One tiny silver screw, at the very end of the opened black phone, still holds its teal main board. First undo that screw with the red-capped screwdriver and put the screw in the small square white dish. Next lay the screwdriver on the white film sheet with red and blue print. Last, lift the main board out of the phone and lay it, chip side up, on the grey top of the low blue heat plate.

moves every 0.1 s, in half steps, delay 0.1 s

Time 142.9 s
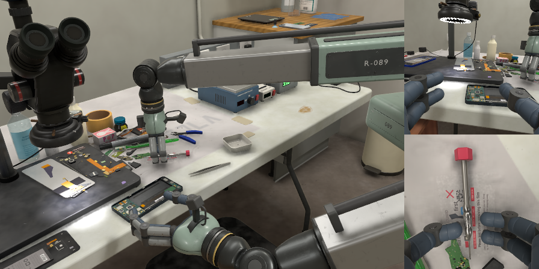C527 R468625460504600501510500401020t500481629i512518631m488518631e491562455 L474608384425500566566500575069t500544644i512457645m488457645e543597344

R501448499500504500500
R500442494501510501500t500494500i500506500m500506500
R496448483501532501500t500486500i500514500m500514500
R493460469503558503500
R489476455502588504500i500510500
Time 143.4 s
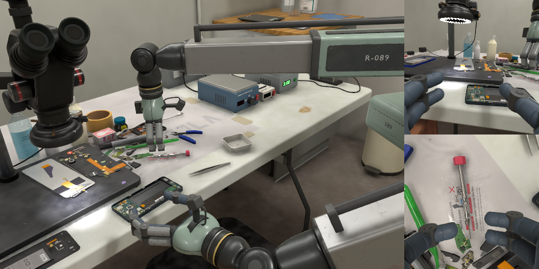C527 R468615458503600501498501400036t500473630i512525631m488526631e491553454 L474608384425500566566500575069t500544644i512457645m488457645e543597344

R486490447503608506500
R486496441500622506500
R484498440500626506500
R484498437500628506500
R484498437499628507500
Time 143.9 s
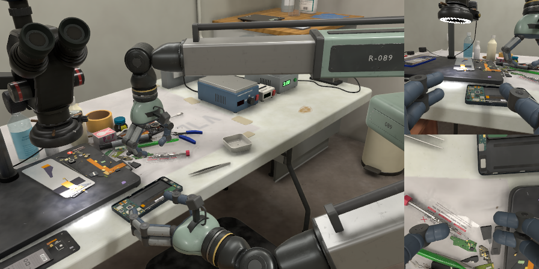C527 R465613446500600501424501435048t500467629i512532631m488532631e490551444 L474608384425500566566500575069t500544644i512457645m488457645e543597344

R484498437499628507500
R485498438496628507500
R485498438496628507500
R484498437495628506500
R483498439493628507500
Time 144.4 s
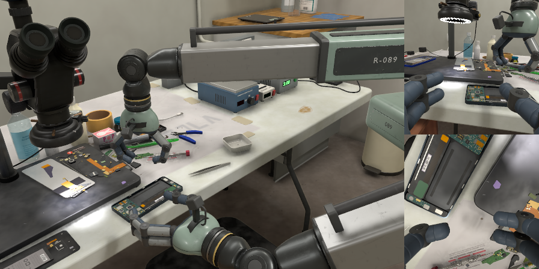C527 R461613432496600502404496527048t500467629i512532631m488532631e489551432 L474608384425500566566500575069t500544644i512457645m488457645e543597344

R483498439493628507500
R484498440492628506500
R485498438490628508500
R485498438490628508500
R485498438490626508500
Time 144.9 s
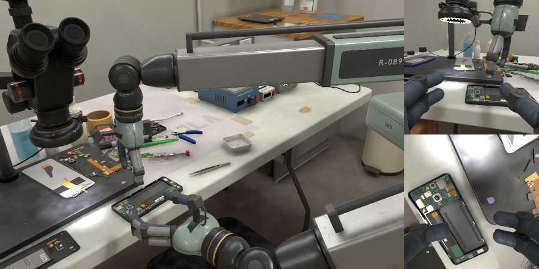C527 R457613419492600502470496595048t500467629i512532631m488532631e487551420 L474608384425500566566500575069t500544644i512457645m488457645e543597344

R484498440489624506500
R486502444488616508500
R488514457489592506500
R494526471493562505500
R498534485496532502500
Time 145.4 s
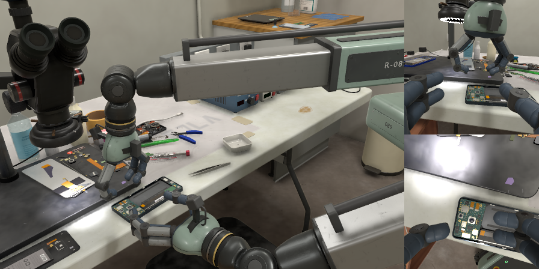C527 R454614407489599502551504586048t500467629i512532631m488532631e486552409 L474608384425500566566500575069t500544644i512457645m488457645e543597344

R500536494
R500530500
R501520501
R501510501
hold
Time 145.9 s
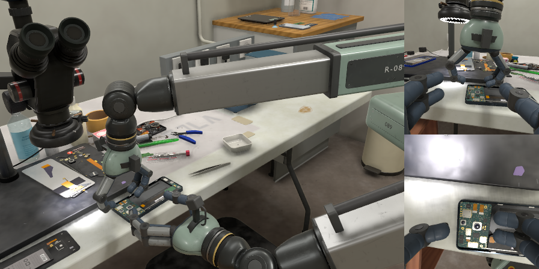C527 R454621406488599502559505581048t500467629i512532631m488532631e486558408 L474608384425500566566500575069t500544644i512457645m488457645e543597344

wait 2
R501502499
R506508497
R506514497499502499500
R506518497
R503514500
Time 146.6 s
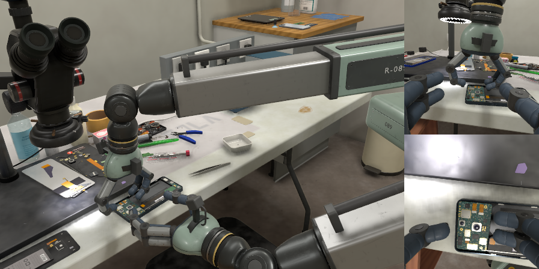C527 R454623406489599502559505581048t500467629i512532631m488532631e486560408 L474608384425500566566500575069t500544644i512457645m488457645e543597344

R503510500
R501504501
hold
R500500500
Rt500505500i500495500m500495500
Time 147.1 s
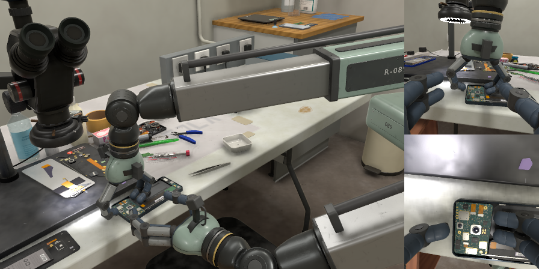C527 R455625406489599501560506580048t500467629i512532631m488532631e486562408 L474608384425500566566500575069t500544644i512457645m488457645e543597344

hold
Rt500504500m500495500
Rt500505500i500495500m500495500
Rt500501500i500499500m500495500
Rt500500499m500495500
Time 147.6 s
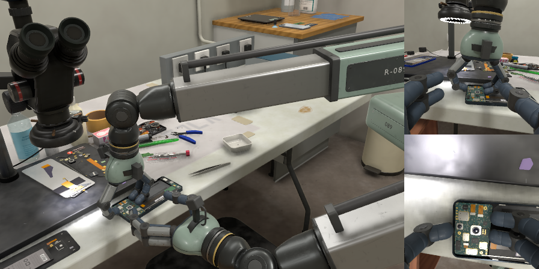C527 R454626405489599501560506580039t500471630i512528631m488526631e486562408 L474608384425500566566500575069t500544644i512457645m488457645e543597344

Rt500502499i500498499m500499499
Rt500504498i500497498m500498498
Rm500499499
Rt500506498i500496499m500497499
hold
hold
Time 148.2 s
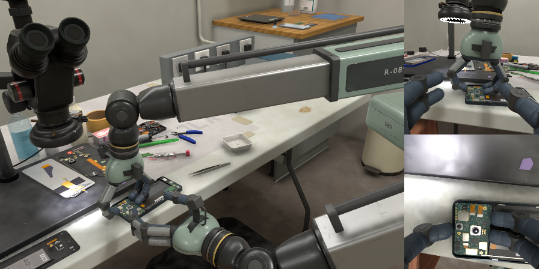C527 R454626405489599501560506580039t500471630i512528631m488526631e486562408 L474608384425500566566500575069t500544644i512457645m488457645e543597344

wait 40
R501498499500498500500
R503498500
R504498498499494499500
R506498500497490497500
R508498500496488496500
R507500501496490496500
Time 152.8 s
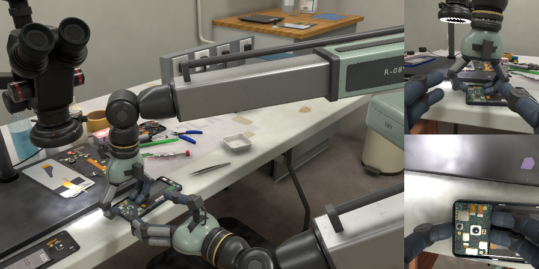C527 R455626405490599500557506582039t500471630i512528631m488526631e486562408 L474608384425500566566500575069t500544644i512457645m488457645e543597344

Rt500505498
R501502501
R501500501500498500500
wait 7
Rt500509496i500493498m500495498
Rt500514494i500489496m500491496
Rt500516492i500487495m500489495
Rt500517492
hold
hold
R500500500503498503500
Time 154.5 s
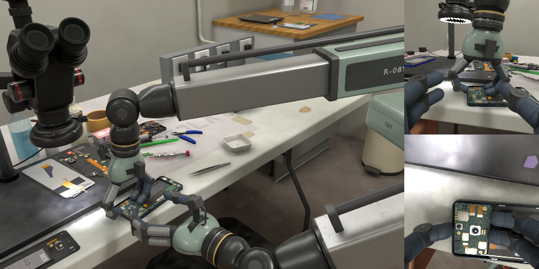C527 R456626405491600498554506584039t500470630i512528631m488525631e486562409 L474608384425500566566500575069t500544644i512457645m488457645e543597344

R500500500507498507500
R501498499510498509500
R501500499509498511500t500516493m500488495
R501500499509498511500m500489496
R501500499511498512500i500487495
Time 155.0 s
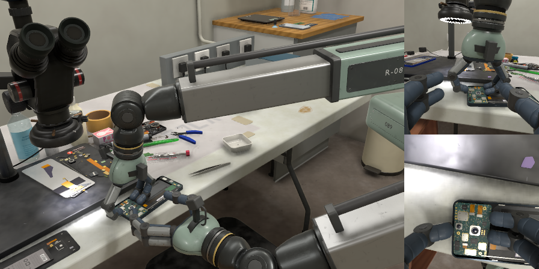C527 R456625405486599503553505584038t500471630i512527631m488525630e489562407 L474608384425500566566500575069t500544644i512457645m488457645e543597344

R501502499511498512500
R501502499511498512500
R501504499509498511500m500488496
R503508500508500510500i500498500
R501510501506500508500
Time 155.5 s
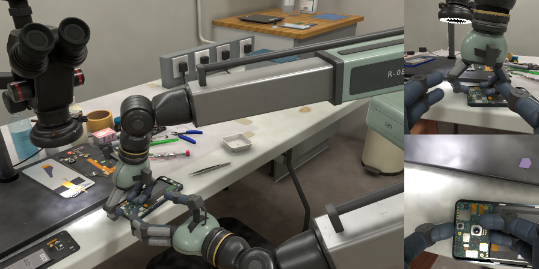C527 R456625405478597510553503585032t500472630i512515626m488527630e494563404 L474608384425500566566500575069t500544644i512457645m488457645e543597344

R501512501505500507500
R501512501506498505500m500486496
R501514501506498505500
hold
Rm500487497
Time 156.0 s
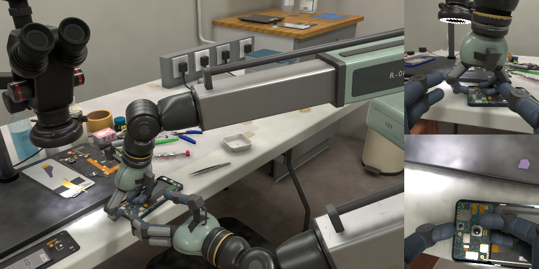C527 R456626405473595514552502585031t500473630i512515627m488527629e496564401 L474608384425500566566500575069t500544644i512457645m488457645e543597344

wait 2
R503508503t500507497m500493499
R503506503t500499500m500499500
R501502501499500499500i500501500m500500501
R501498501497500497500m500501501
Rt500499500i500502500m500502501
R500496500497500497500
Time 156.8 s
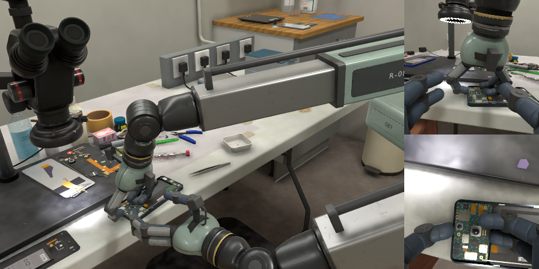C527 R456626405474596514552502585033t500471630i512516627m488527628e496564401 L474608384425500566566500575069t500544644i512457645m488457645e543597344

R500496500496500496500t500493500i500512502m500510508
R500494500496500496500t500495500i500513503m500512509
R500496500496500496500t500497500i500512503m500512509
R500500503496500496500i500507502m500513507
R500502503494500495500m500513506
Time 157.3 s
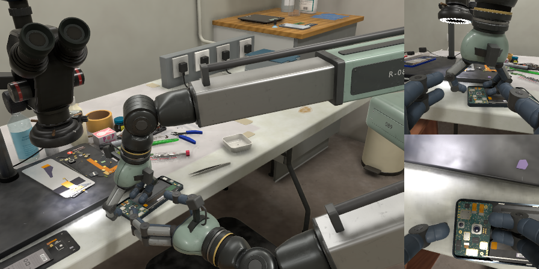C527 R456624405476597511552503585046t500466630i512528630m488531634e495562403 L474607384425500566566500575069t500544644i512457645m488457645e543597344

R500502503493500493500t500501500m500513505
R499498501489500488500m500513504
R497496503486500485500i500501500
R497496503486500485500
R499496504489500488500m500507501
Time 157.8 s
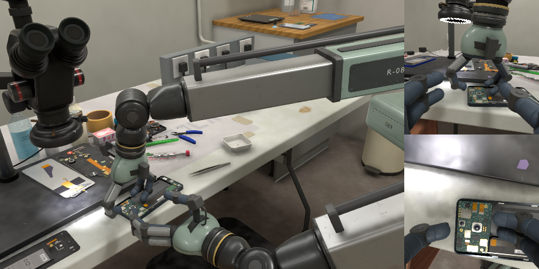C527 R456623405484599505553504585051t500467630i512531630m488539638e490560406 L474608384425500566566500575069t500544644i512457645m488457645e543597344

Rm500503500
Rm500500499
Rm500497498
Rm500492495
Rt500499500m500489492
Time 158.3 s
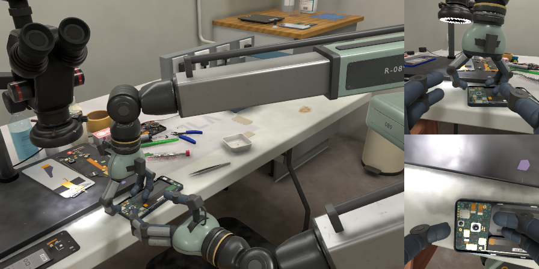C527 R456623405489599501553505585053t500468630i512531630m488543638e487560408 L474608384425500566566500575069t500544644i512457645m488457645e543597344

Rt500502499i500498500 L501498501
R501498499496500499500t500502500m500493496 L503498508500500497500
R501498499494502497500t500499502m500499501 L505500518497500494500
R500498500491502495500t500501501i500497499m500498501 L509500538494500489500
R500498500491504495500t500498501i500499500m500499499 L516500557492502485500
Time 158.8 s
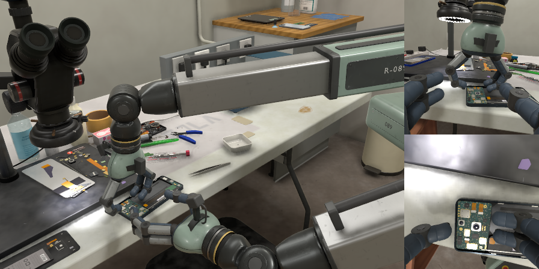C527 R456623405490599499553506584045t500469630i512530630m488532631e487560409 L474608385425501566566499575069t500544644i512457645m488457645e543597345

Rt500502500i500498500m500496498 L521500578489502479500
Rt500504499i500496499m500495498 L526502594487500475500
Rt500500499i500500501m500499500 L528502603487500472500
Rt500500499i500502501 L528500606486500471500
Ri500503501 L528502606486500471500
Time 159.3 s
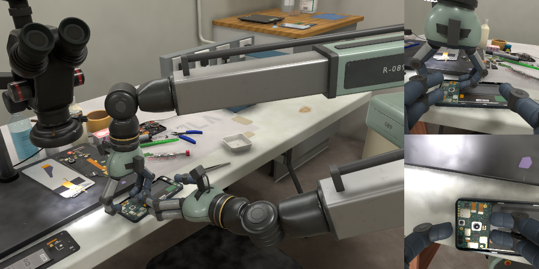C527 R456623405492600495555508583041t500470630i512527630m488528630e486560411 L479609405427520565566494575069t500544644i512457645m488457645e547586363

L527500605484500472500
L527502602486500474500
L522502601486500474500
L510508587489498479500
L497512572492498485500
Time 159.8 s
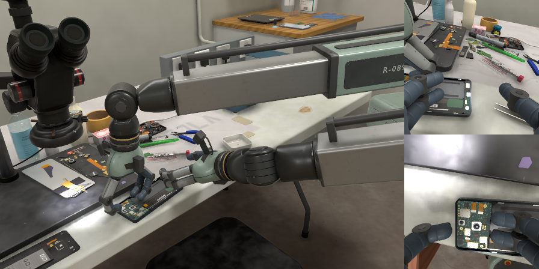C527 R456623405492600495555508583043t500469629i512529631m488529630e486560411 L485610428434542562564489576069t500544644i512457645m488457645e548577384

L483516555
L478516542
L479514527
L485510516
L493504507
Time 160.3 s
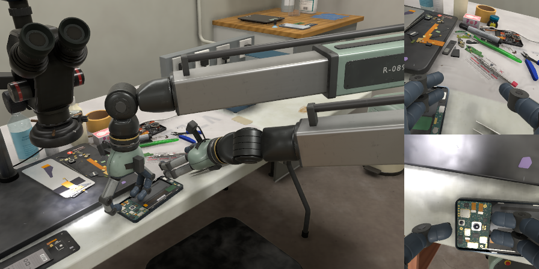C527 R456623405492600495555508583043t500469629i512529631m488529630e486560411 L482614438435547560563488577069t500544644i512457645m488457645e544579392

hold
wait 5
L500498497
hold
hold
hold
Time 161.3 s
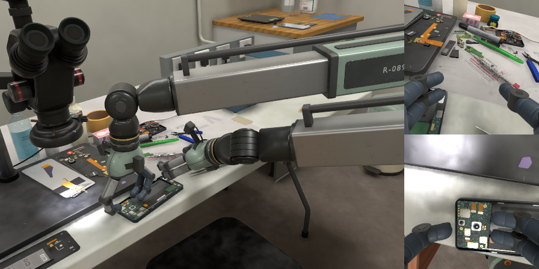C527 R456623405492600495555508583043t500469629i512529631m488529630e486560411 L481615439435547560563488577069t500544644i512457645m488457645e542579392

R503500500t500499500i500502500m500502500
R503504500
R503510500i500501500
R503512500t500499500 L503502500
R503510500 L504508501
R501506499t500506500i500495500m500495500 L504512501
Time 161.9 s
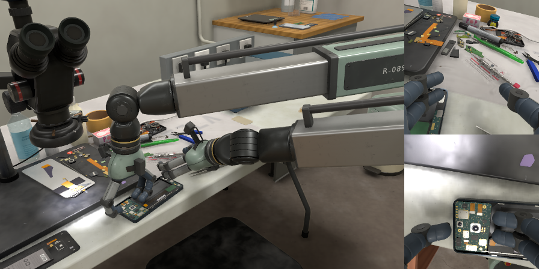C527 R456625405492600495555508583045t500468629i512531631m488531630e486561411 L481615439435547560563488577069t500544644i512457645m488457645e543580392

L503512503
R500500500t500506500i500495500m500495500 L501510501
R500500500i500495500m500495500 L503508500
Rt500502500i500500499m500495500 L501508499
Rt500502500i500501500m500495500 L501506499
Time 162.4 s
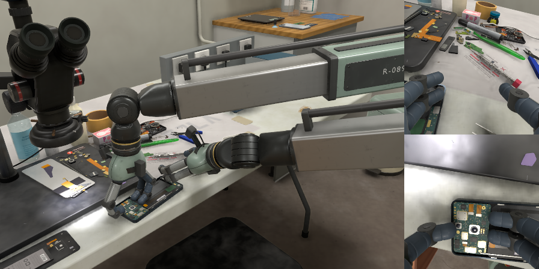C527 R456626405492600495555508583034t500475630i512526631m488525630e486562411 L481618439435547560563488577069t500544644i512457645m488457645e543582393

R499502499t500497500i500499500m500500501 L499506499
Rt500499499i500497499m500499499
R499504499t500500499i500496499m500498499 L500504500
Rt500502499 Lm500499501
Rt500502499i500496499m500497499
Rt500502500m500497500
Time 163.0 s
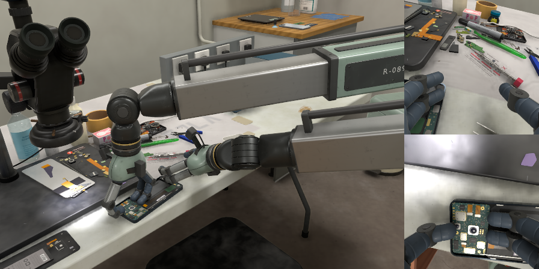C527 R457626405492600495555508583032t500475628i512525630m488523630e486562411 L481618439435546560563489577069t500544644i512457645m488458645e543583393

L500504500m500498501
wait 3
R498498496
R498496496t500497500i500501500m500501500
R498494496t500493501i500505501m500506501
Rt500492501i500507500m500508501
Ri500506500m500508501 Lm500497500
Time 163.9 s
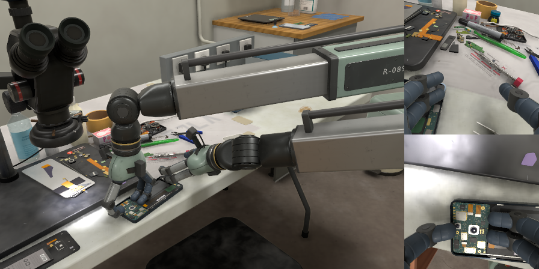C527 R456626405492600495555508583036t500473629i512527631m488525630e486562411 L481618439435546560563489577069t500544644i512457645m488458645e543583393

R500496500501500499500i500505500m500505500
R499498499506500500500i500502500 L500504500
R497500497509500502500
R497502497509500502500i500499500 Lm500496501
hold
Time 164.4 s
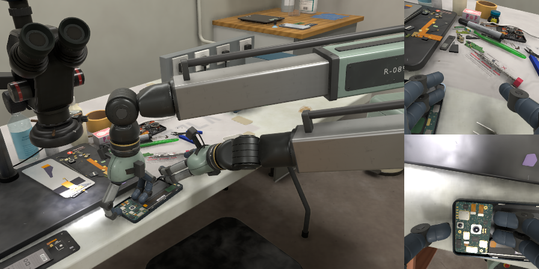C527 R456625405492600498555506584046t500468629i512532631m488531631e486562409 L481618439435546560563489577069t500544644i512457645m488458645e543583393

R500502500
hold
Rt500507500i500495500m500495500
hold
Ri500495500m500495500 Lm500496500
Rt500500499i500499500m500495500 Lm500495500
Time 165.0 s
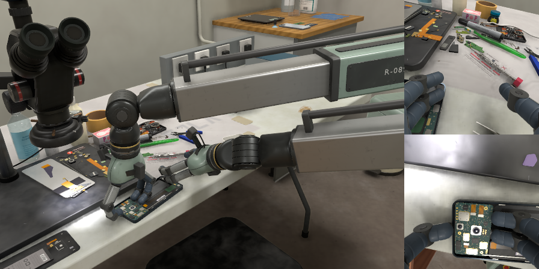C527 R456626405491600500555505584041t500471630i512529631m488528630e486562408 L482618439435546560563489577069t500544644i512457645m488458645e543583393

Rt500500499m500499500
Rt500502499i500498499
Rt500505498i500497498m500498499
hold
Ri500496498
Ri500496499
hold
hold
hold
Lm500494500
hold
Lm500494501
hold
hold
hold
hold
hold
hold
hold
Lm500494500
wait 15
Lm500493500
hold
hold
hold
hold
hold
hold
hold
hold
hold
hold
hold
R500500500
R500502500
R500504500
R500506500t500505499
hold
hold
hold
Lm500494501
R500502500t500502499i500498499m500499500
R500498500t500499500i500501500m500501500
Rt500497500i500503500m500503500
R499496499
R499492499i500502500m500504500
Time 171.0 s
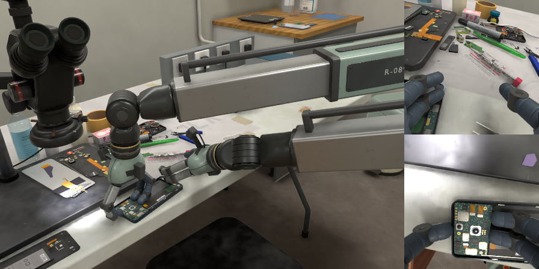C527 R456626405491600500555505584041t500470630i512529630m488527630e486562408 L482618439435546560563489577069t500544644i512457645m488457645e543583393

R499490499
R500486500497498500500m500502501
R500486500494498500500t500504500i500496500m500497501
R501488501486498498500 Lm500494500
R501492501480498498500i500497500m500497500
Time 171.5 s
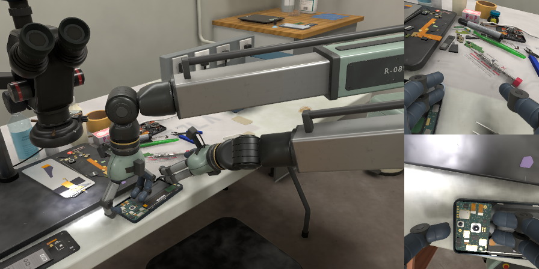C527 R456624405491600499554506584045t500468630i512530630m488530630e486561409 L482618439435546560563489577069t500544644i512457645m488457646e543583393

R500494503480498498500t500503499
R500496500484498499500t500501500
hold
hold
Lm500493500
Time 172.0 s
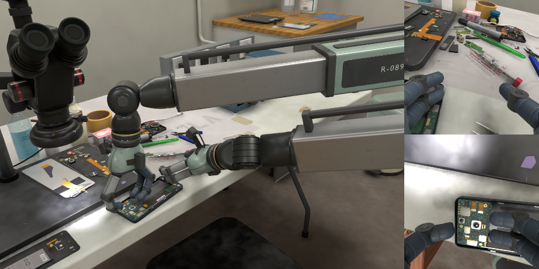C527 R456623405492599486553516583038t500472630i512527630m488527631e486560415 L482618439435546560563489577069t500544644i512457645m488457645e543583393

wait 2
R499502499500498500500
R497506500
R497508500
R499508501
R500506500
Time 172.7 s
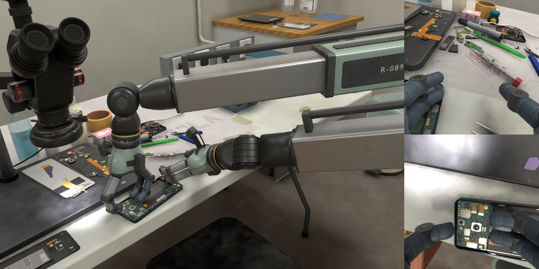C527 R456624405493599486552516584038t500472630i512527630m488527631e485561416 L482618439435546560563489577070t500544644i512457645m488457645e543583393

R500504500
R500504500
hold
R500502500
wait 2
Ri500500501
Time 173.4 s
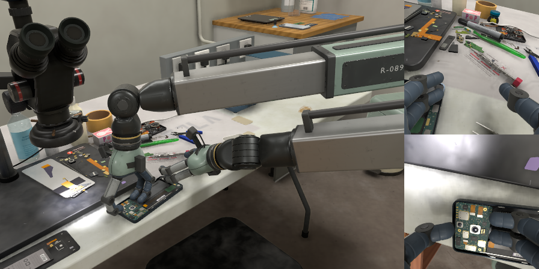C527 R456625405492599486552516584038t500472630i512527630m488527631e485562416 L482618439435546560563489577070t500544644i512457645m488457645e543583393

R499502499
Lm500494500
hold
R500504497
Ri500501502
Lm500494501
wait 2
Rt500496500i500506502m500504500
R499500499i500507502
Ri500508502m500503500
Lm500494500
Ri500507502 Lm500494500
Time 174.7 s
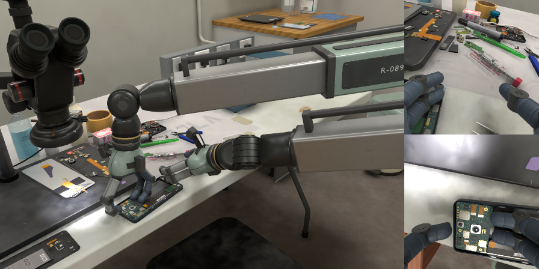C527 R456625405492599486552516584044t500469630i512529630m488531631e485562415 L482618439435546560563489577069t500544644i512457645m488457646e543583393

R500502500503502500500
R499502499508506500500i500501500
R498502496513508501500i500499500
R497502497516510501500
R499502499516508501500i500498500
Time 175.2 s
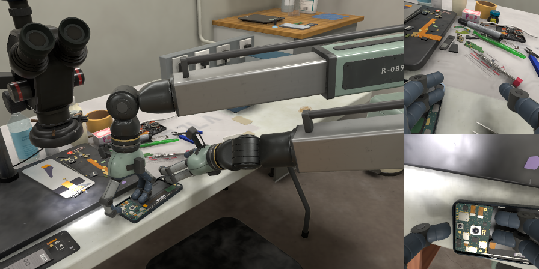C527 R456625405492599490555512583047t500468630i512534631m488531631e485562413 L482618439435546560563489577070t500544644i512457645m488457645e543583393

R499502499513508501500
R500502497509506502500
Ri500499499
R500500500
hold
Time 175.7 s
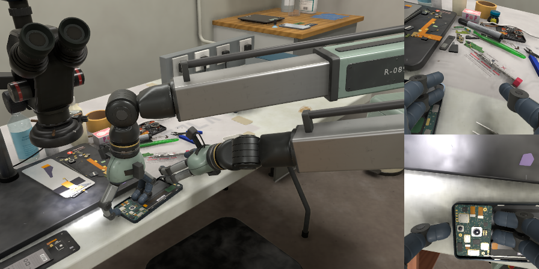C527 R456626405491600499559506581046t500468630i512532631m488531630e486562409 L482618439435546560563489577070t500544644i512457645m488457645e543583393

Rt500503499i500495500m500495500
hold
Rt500506500i500495500
Rt500505500i500495500m500495500
Rt500501500i500499500m500499500
Rt500503498i500497498m500498499
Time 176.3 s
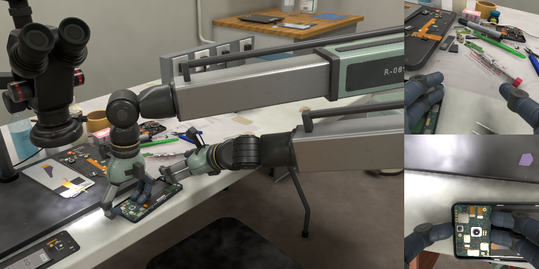C527 R456626405491600499559506580039t500471630i512528631m488527631e486562409 L482618439435546560563489577070t500544644i512457645m488457645e543583393

Rt500505497i500495497m500496498
Rt500506497i500495498
Rt500507498i500494499m500495499
Ri500494498
hold
hold
hold
hold
hold
Rt500507497
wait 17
Ri500494498m500496499
hold
hold
hold
hold
hold
hold
hold
hold
hold
hold
hold
hold
Rm500496500
hold
hold
hold
hold
hold
hold
R500502500500498500500t500507496
R501502499
R503502497499496499500
R505502494497494497500
R508502494496492496500
R508502494496490496500
